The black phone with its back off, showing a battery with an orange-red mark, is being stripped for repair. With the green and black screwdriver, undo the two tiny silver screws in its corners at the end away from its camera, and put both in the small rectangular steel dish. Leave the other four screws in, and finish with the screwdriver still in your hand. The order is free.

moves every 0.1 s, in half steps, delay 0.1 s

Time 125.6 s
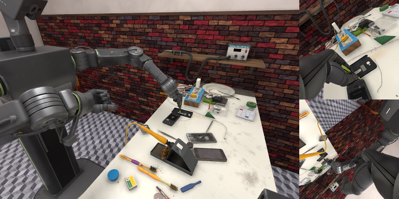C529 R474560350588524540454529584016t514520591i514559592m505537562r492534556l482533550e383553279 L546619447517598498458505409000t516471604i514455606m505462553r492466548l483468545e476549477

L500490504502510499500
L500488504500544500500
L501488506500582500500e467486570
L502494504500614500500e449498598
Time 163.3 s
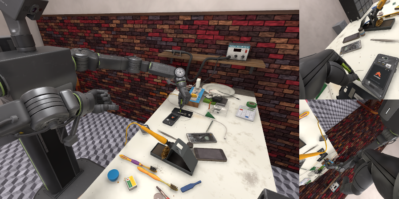C529 R474560350588524540454529584016t514520591i514559592m505537562r492534556l482533550e383553279 L549619447487598485453507588000t517471604i514455606m505462553r492466548l483468545e473562480

hold
hold
hold
hold
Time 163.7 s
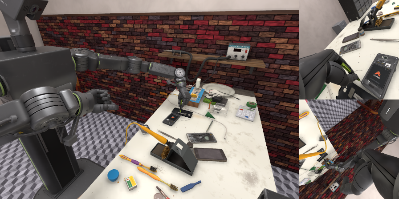C529 R474560350588524540454529584016t514520591i514559592m505537562r492534556l482533550e383553279 L549619447487598486454507588000t517471604i514455606m505462553r492466548l483468545e474563479

hold
L497496499
L497490499
hold
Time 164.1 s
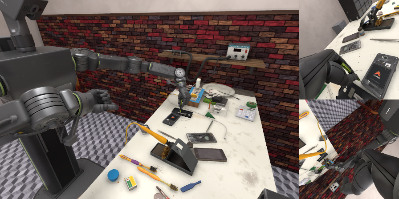C529 R474560350588524540454529584016t514520591i514559592m505537562r492534556l482533550e383553279 L549619447487598486454507588000t517471604i514455606m505462553r492466548l483468545e474563479

hold
hold
hold
hold
